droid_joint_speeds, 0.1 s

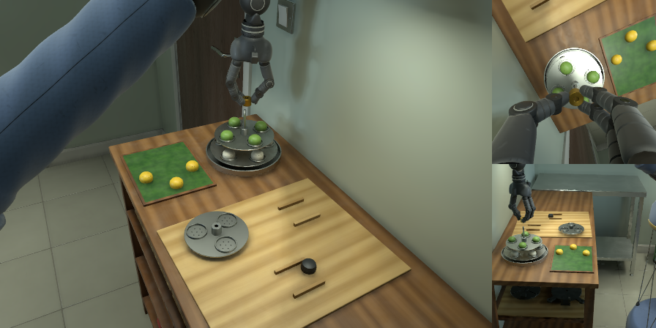R joints 121 4 -130 61 -73 46 8, 956 -34 207, -2 2 -100, -70 72 3, 14, tips 0 -18 176, 15 19 178, -15 18 178. Torso joints 577. Base. Camera 160 -738 710, 62 54 -57, 68 -74 3

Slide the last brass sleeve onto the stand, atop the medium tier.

[-0.06, -0.08, -0.01, -0.11, 0.02, 0.03, -0.04, 1.00, 0.000, 0.000, 0.000, 0.000, 0.000, 0.000, 0.000, 0.000, 0.000, 0.000, 0.000, 0.000, 0.00]
